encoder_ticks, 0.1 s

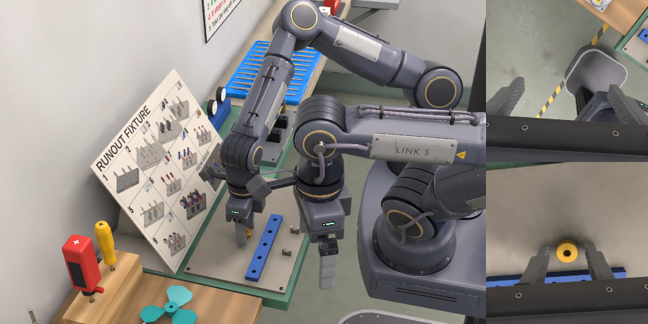R joints -18 69 30 87 -57 57 79, 421 106 824, 0 0 -100, -3 -100 0, 46. L joints -23 -31 -33 111 -36 93 16, 209 415 1110, 0 0 -100, 42 -91 0, 110. Torso joints 517. Base. Camera 102 1078 1775, 25 -76 -59, -96 -28 -4
1842,2833,2389,3035,1404,2701,2943,46,1783,1696,1675,3305,1636,3108,2233,110,517,0,0,2048

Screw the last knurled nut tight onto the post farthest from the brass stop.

1847,2833,2392,3034,1407,2701,2937,6,1782,1697,1675,3305,1636,3108,2233,110,517,0,0,2048
